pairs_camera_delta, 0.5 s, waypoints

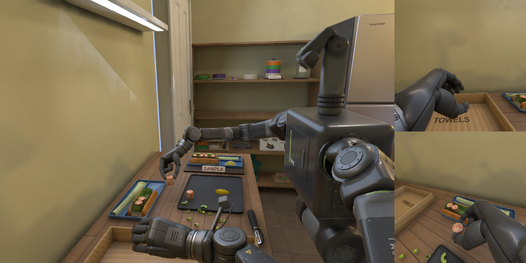R -114 185 1009, 8 86 -50, -100 4 -8, 13, tips 15 27 124, 15 66 125, 7 44 66, -10 42 59, -22 40 53. L -118 255 611, -54 41 74, 81 50 31, 29, tips 15 -25 125, 21 -69 126, 4 -69 125, -12 -70 121, -27 -72 109. Base. Camera 1404, -2 -97 -26

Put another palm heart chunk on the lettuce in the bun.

R: position x=-92 y=+11 z=-32 rotation rx=+0.7 ry=+11.6 rz=+3.3 grip=-13 thumb thumb_x=+0 thumb_y=+5 thumb_z=-1 index index_x=+1 index_y=-5 index_z=-1 middle middle_x=+0 middle_y=+0 middle_z=+0 ring ring_x=+0 ring_y=-1 ring_z=+1 little little_x=+0 little_y=+0 little_z=+0 | L: position x=-1 y=+0 z=+0 grip=+1 thumb thumb_x=+0 thumb_y=+0 thumb_z=+0 index index_x=+0 index_y=+0 index_z=+0 middle middle_x=+0 middle_y=+0 middle_z=+0 ring ring_x=+0 ring_y=+1 ring_z=+0 little little_x=+0 little_y=+0 little_z=+0 | base forward=+0 left=+0 turn_left=+0.0
